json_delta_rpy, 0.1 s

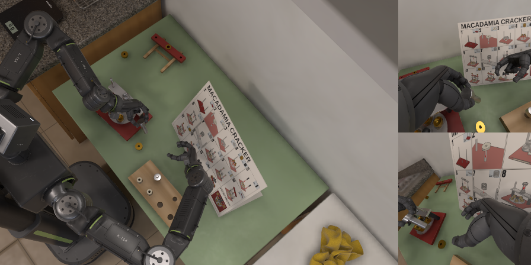R 451 -240 129, -34 82 -46, 91 17 -37, 48, tips 12 9 105, 20 69 105, 6 70 105, -8 34 56, -18 33 50. L 424 -89 173, -8 -55 -83, -100 2 7, 22, tips 13 -20 104, 21 -53 106, 5 -56 105, -9 -36 47, -18 -35 43. Base. Camera 186 -569 1550, 25 21 -94, 74 -67 4

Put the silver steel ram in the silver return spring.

{"right": {"grip": 0.59}, "left": {"position": {"x": 5.1, "y": 21.6, "z": 5.4}, "rotation": {"roll": 4.1, "pitch": -0.5, "yaw": 0.0}, "grip": 0.09}}
